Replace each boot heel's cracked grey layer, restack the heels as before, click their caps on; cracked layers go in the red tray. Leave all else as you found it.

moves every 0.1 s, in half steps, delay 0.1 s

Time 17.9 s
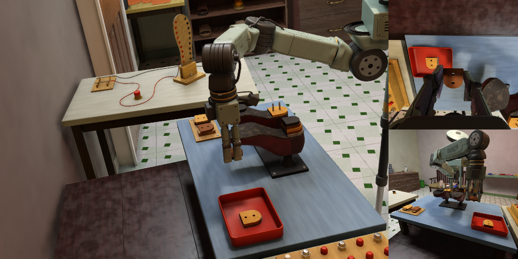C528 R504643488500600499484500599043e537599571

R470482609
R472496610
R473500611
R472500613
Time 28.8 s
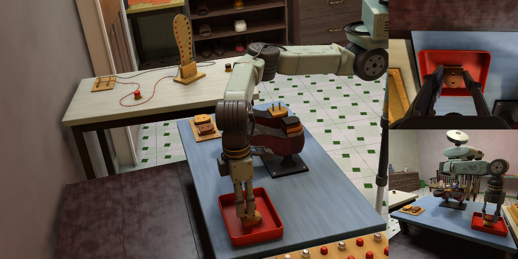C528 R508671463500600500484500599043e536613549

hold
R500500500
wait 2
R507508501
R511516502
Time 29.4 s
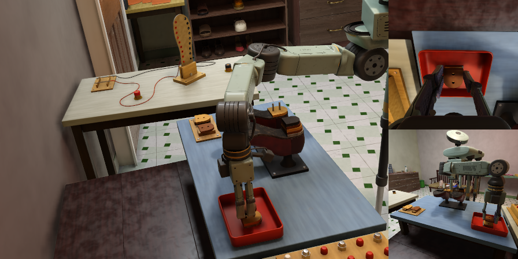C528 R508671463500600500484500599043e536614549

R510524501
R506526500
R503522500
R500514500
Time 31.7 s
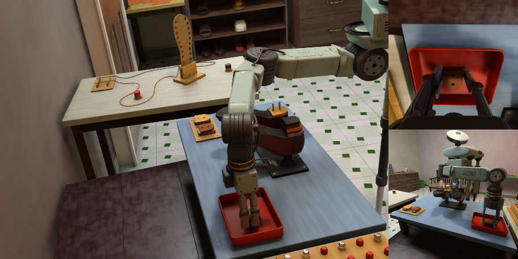C528 R510679463500600500484500599046e535617550

R499452504
R495430517
R491418533
R486416553
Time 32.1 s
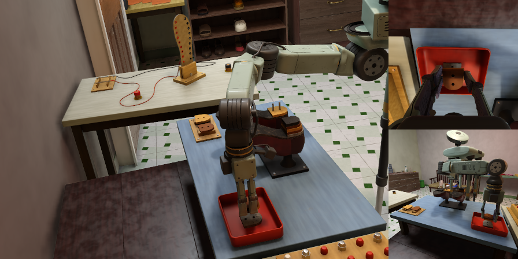C528 R509666467500600500484500599046e536610553

R484418567e502450554
R483424571
R482422573
R480428577
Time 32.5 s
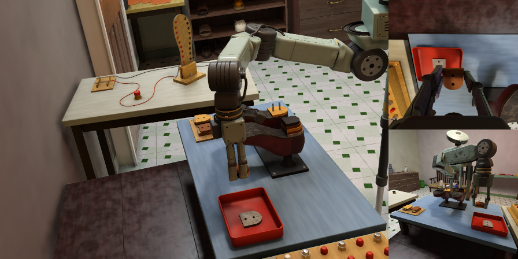C528 R506650479500600499484501599046e536603563

R478434583
R477456590
R475476597
R473492603
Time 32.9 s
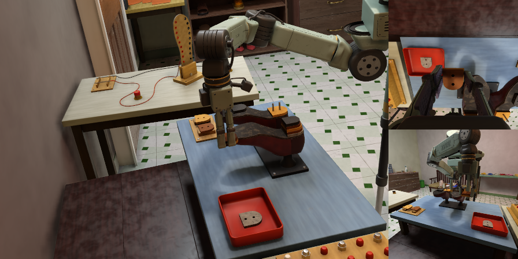C528 R501639498500600499484501599046e538596577

R474498604501502499500
R473500606
R473500603
R473500606
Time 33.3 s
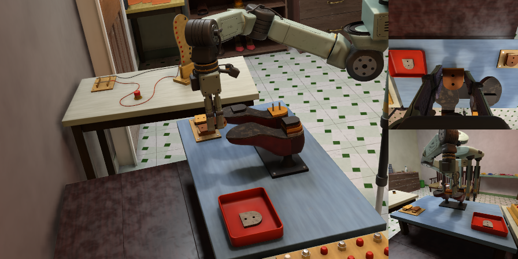C528 R495638523500600500485500599046e541597598

R474500604
R473500606
R473500603
R473502606501502501500e528502558
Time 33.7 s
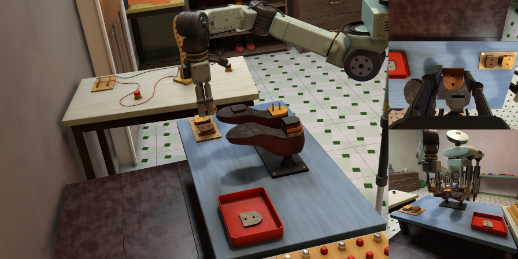C528 R490638542500600500485500599046e544598609

R474508604e528506556
R475530594e523516551
R480558577
R486582553
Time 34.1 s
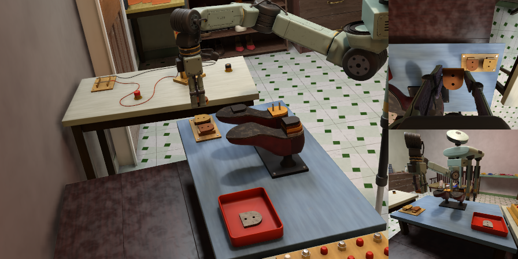C528 R484644565500600500486500599046e550602624

R491592533
R494590521500500500500
R495574514
R497550509
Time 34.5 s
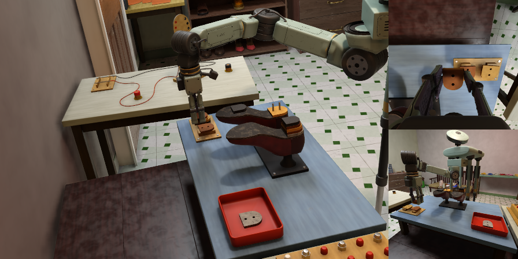C528 R483661570500600500486500599046e551609628

R499534507
R500518503
hold
hold
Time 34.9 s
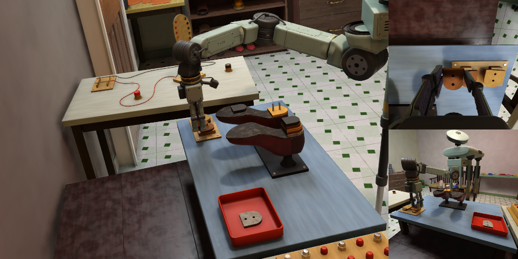C528 R483667571500600500486500599046e551614630

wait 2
R501500514500502500500
R503500532
R505500548500506500500
R503500552500508500500
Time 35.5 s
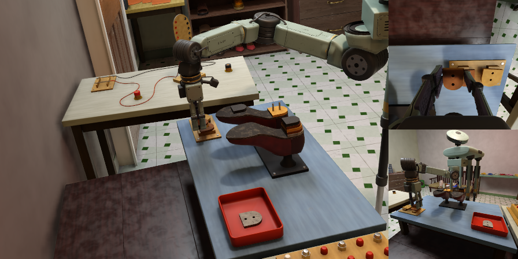C528 R483667574500600500487500599046e552614632

R503500544
R501500531
R502500515
hold
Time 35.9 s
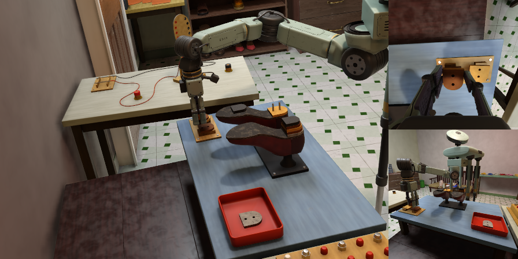C528 R483667584500600500490500600046e557614637

hold
hold
hold
R499500518500502500500
R497504538
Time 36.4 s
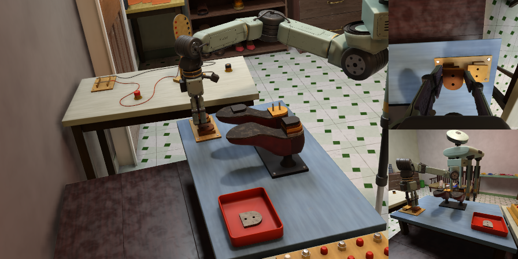C528 R484667584500600500490500600046e557614637

R497510560
R496516570
R497524560
R497528538
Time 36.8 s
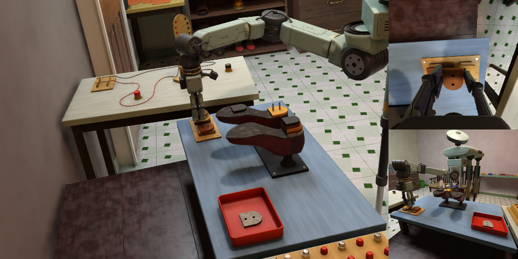C528 R483669595500600500491500600046e561615641

R499524518
R499516507
R500508500500502500500
R501502499500502500513
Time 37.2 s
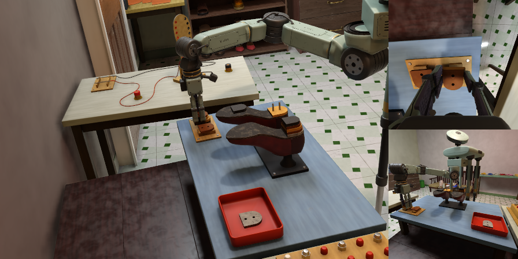C528 R483674601500600500491500600046e562618643

R500502500500500500500
R500502500
hold
hold
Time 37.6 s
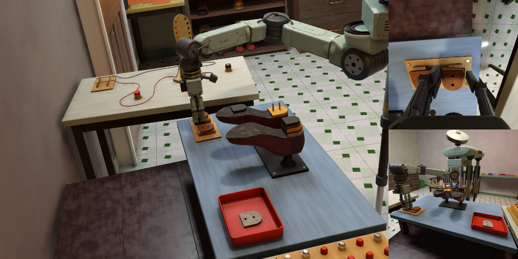C528 R483674601500600500492500600060e562618643

R500506500
R501512499500500500460
R501512499500500500460
R500504500500500500460
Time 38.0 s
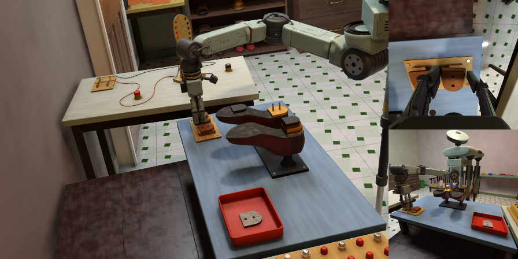C528 R483676600500600500492500600058e562619643

R501500501500500500460
R500500500500500500490
R500500500500500500490
R500500500500500500490
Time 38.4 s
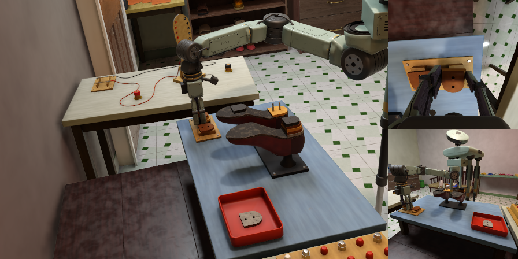C528 R483676601500600500492500600054e563619643

hold
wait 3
R500500500500500500510
R500500500500500500506
hold
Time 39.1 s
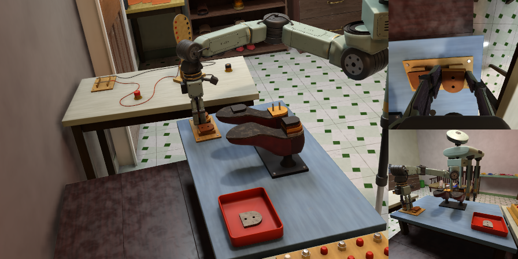C528 R483676601500600500492500600056e563619643

hold
R500496500
R500488500
R499486499500500500460
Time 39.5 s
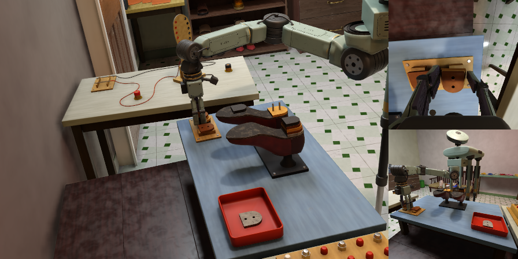C528 R483676601500600500492500600060e563619643

R499492499500500500460
R500500500500500500460
R500500500500500500460
R500500500500500500490
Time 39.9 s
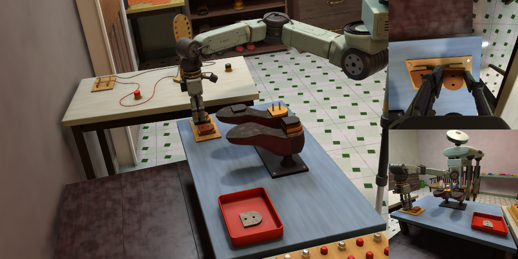C528 R483674601500600500492500600047e562618643

R500500500500500500490
R500500500500500500490
hold
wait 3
R502484489500498500500
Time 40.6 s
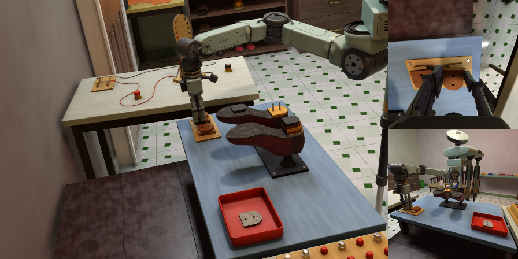C528 R483674601500600500492500600046e562618643

R505470472500496500500
R510472442500490500500
R514490423500486500500
R511510429500488500500
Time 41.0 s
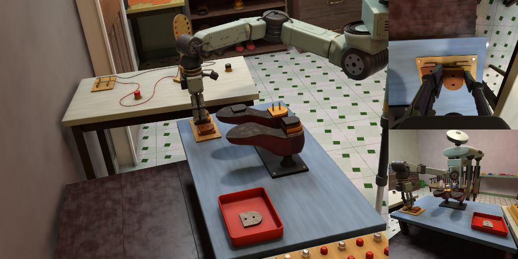C528 R484670594500600500488500599046e561616641

R508522447500492500500
R505524472
R501518490
hold
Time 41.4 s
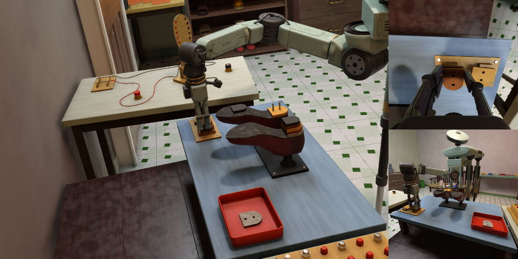C528 R486673583500600500482500598046e557617638

R500504500500498500513
hold
hold
hold
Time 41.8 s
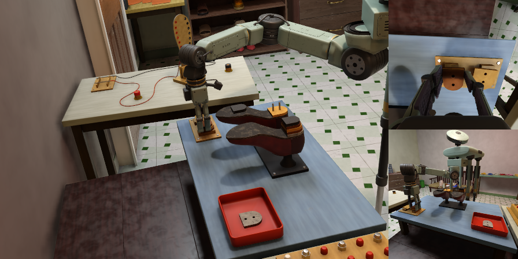C528 R486675582500600500481500598054e557617638

hold
hold
hold
R501506501
R501512501500500500460
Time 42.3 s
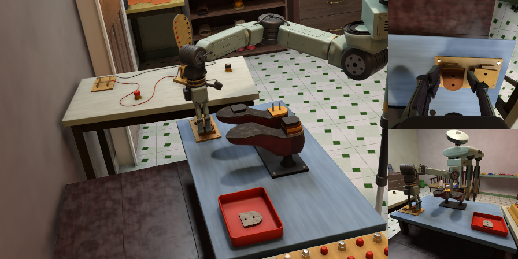C528 R486675582500600500481500598059e557617638

R501512501500500500460
R501504499500500500460
R501500499500500500460
R500500500500500500490
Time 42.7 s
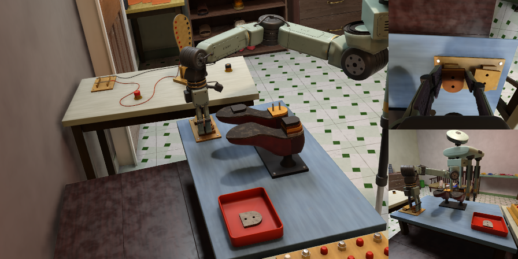C528 R486676582500600500481500598050e557618638

R499500501500500500490
R500500500500500500490
hold
hold
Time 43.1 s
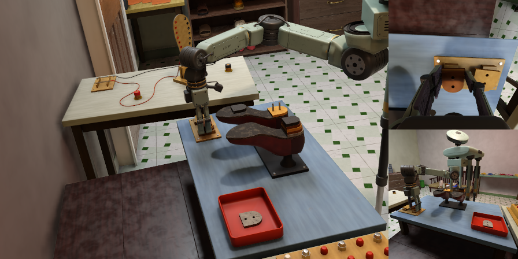C528 R486676582500600500481500598050e557618638

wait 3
R501480499
R507458495
R522432488500502500500
R539416482
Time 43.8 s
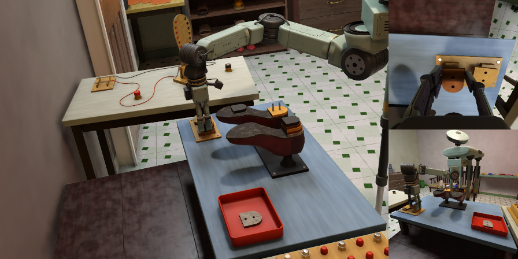C528 R487671582500600500481500598050e558614638

R551406474
R560408468
R565410465500502497500
R568414465
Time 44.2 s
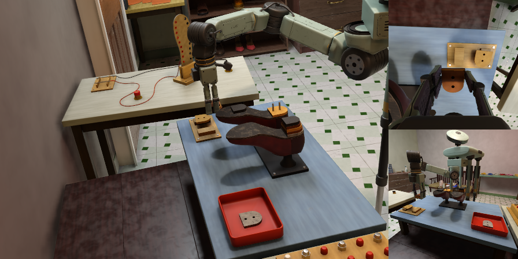C528 R497654577499600500482500598050e562606639

R576428459
R587444453499502499500e525458499
R596466450e526466502
R600480448e521472501
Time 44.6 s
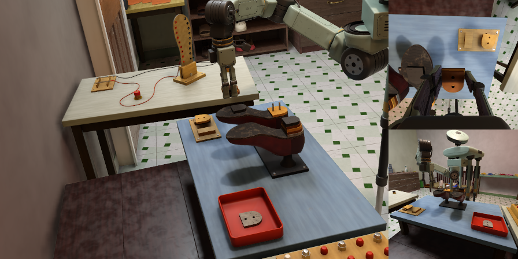C528 R515638567499600500483500599050e568595639

R603494445500502497500e515476498
R598504447e499498499
R585518456e483520498
R569528463e483520498
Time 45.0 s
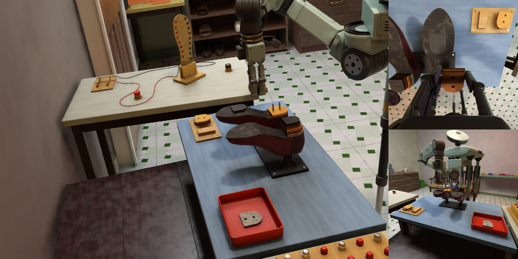C528 R534636557499600501484499599050e570593638

R543530477e490512499
R521526486
R507518495
R501508499
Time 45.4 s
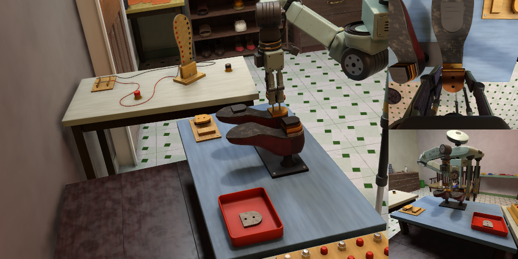C528 R544643552500600500484500599050e567596638

hold
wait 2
R500502500
R500506500
R500510500
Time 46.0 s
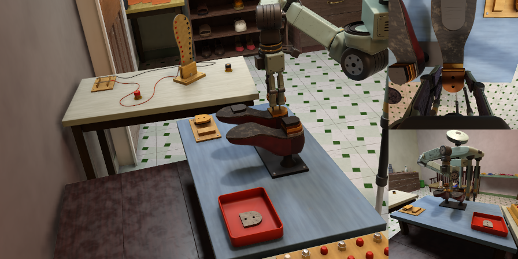C528 R544643552500600500484500599050e567596638

R501510501
R501510501
R500510500
R501512499
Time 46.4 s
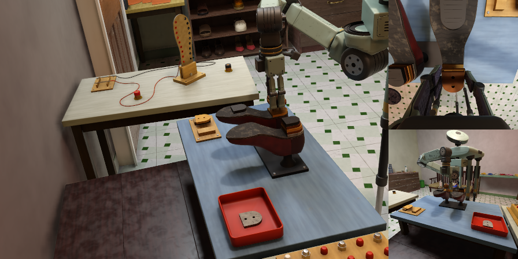C528 R544645552500600500484500599050e567597638

R501512499
R500510500
R501510501
R500512500
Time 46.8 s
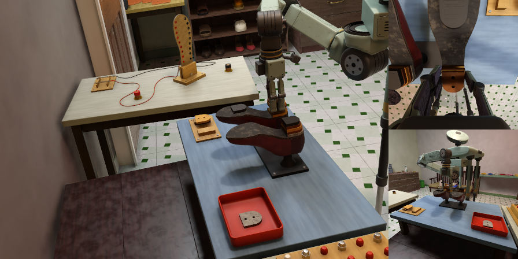C528 R544648552500600500484500599050e566598639

R500512500
R500510500
R500508500
hold
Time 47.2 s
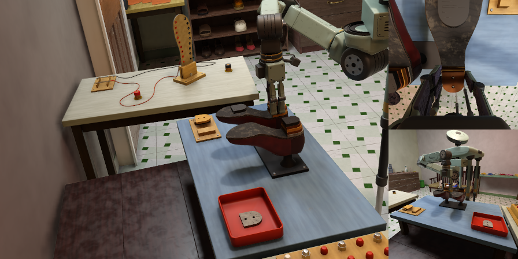C528 R544650552500600500484500599050e566599639

hold
hold
R501500501500500500510
hold
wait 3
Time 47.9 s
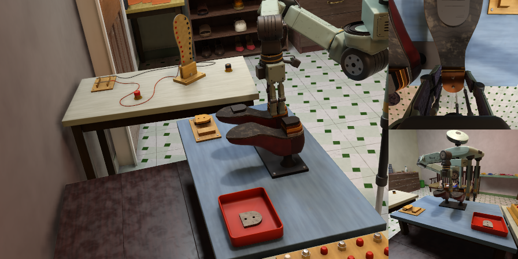C528 R544651552500600500484500599050e566599639

R500500500
hold
hold
R500490500
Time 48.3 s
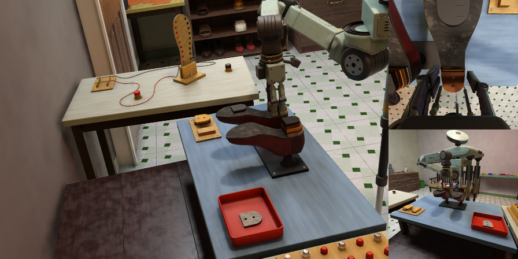C528 R544651552500600500484500599060e566599639

R500470500
R494450497500500500492
R484438496
R462442494
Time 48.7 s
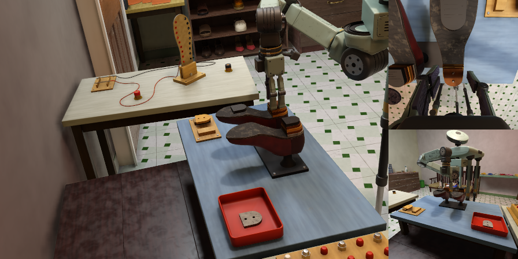C528 R543641551500600500484500599057e566596637

R436462490
R417482486e472490466
R413494485
R420500486
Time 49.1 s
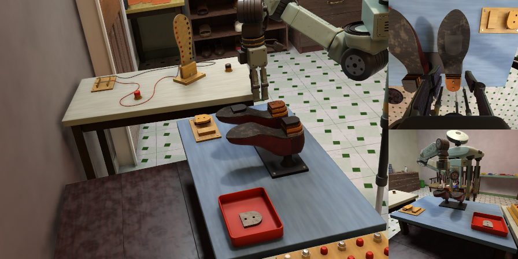C528 R529636550501600500484500599052e562594633

R432508488
R449512493
R464512494
R480510495
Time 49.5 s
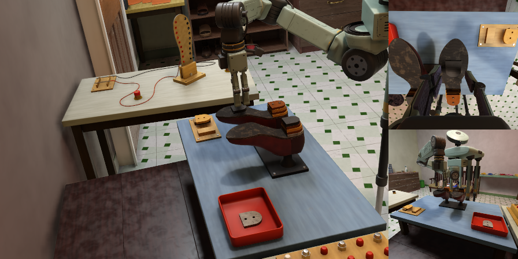C528 R516638547501600500484500599052e555596626

hold
R499502501
hold
R500500500
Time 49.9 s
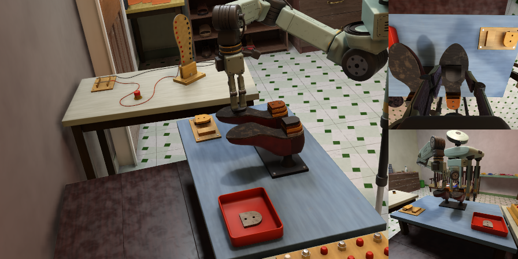C528 R515638547500600500484500599052e555596625

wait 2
R500512500
R500522500
R500526500
R500518500
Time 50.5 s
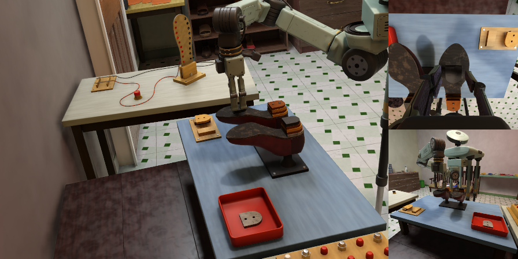C528 R515641547500600500484500599052e555597626

R500510500
hold
hold
R500500500500500500460
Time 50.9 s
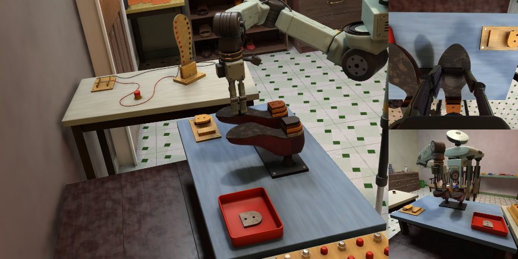C528 R515643547500600500484500599052e554598626

R500500500500500500460
R500500500500500500460
R500500500500500500460
R500500500500500500461
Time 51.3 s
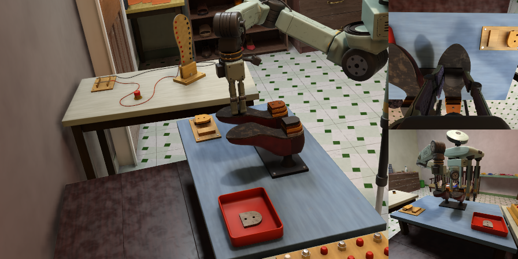C528 R515643547500600500484500599039e554598626

hold
hold
hold
hold
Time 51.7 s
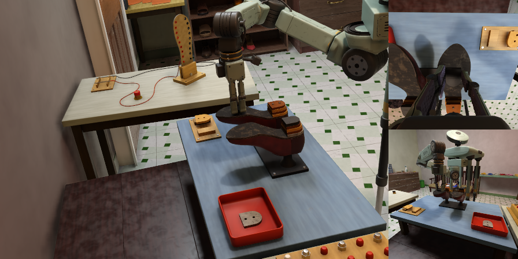C528 R515643547500600500484500599034e554598626

hold
R504484501
R514468502
R541464508
R568472512
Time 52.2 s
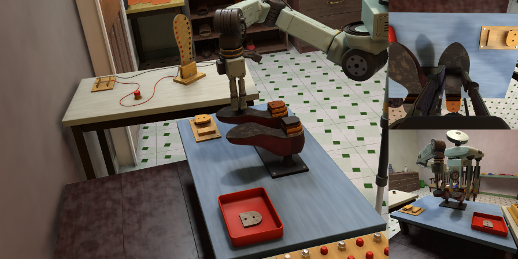C528 R516640547500600500484500599034e555597626

R590482515e542482537
R600496516
R590512515
R570522510
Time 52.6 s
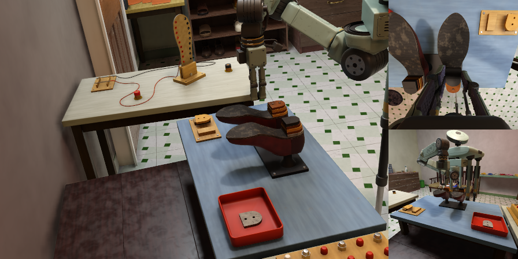C528 R536636551499600500484500599034e565594635

R546528507
R523530502
R507528501
R501520501
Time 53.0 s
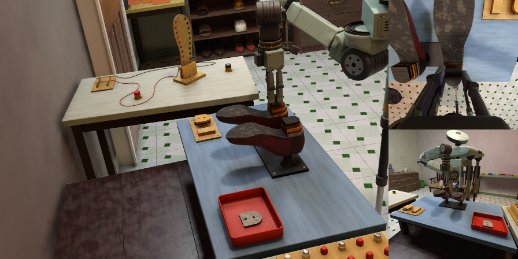C528 R544641552500600500484500599035e567596638

R501510501
R500504500
hold
hold
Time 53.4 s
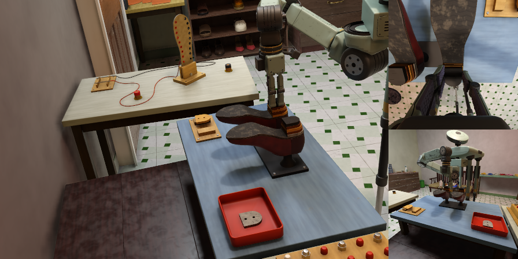C528 R544644552500600500484500599037e566597638

R500506500
R501512501
R501516501
R501522501
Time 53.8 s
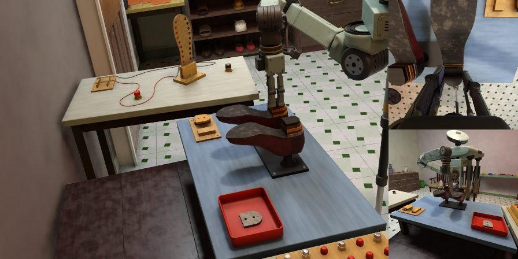C528 R544644552500600500484500599038e566597638

R500524500
R501524501
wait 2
R501516501
R501508501
R501502501
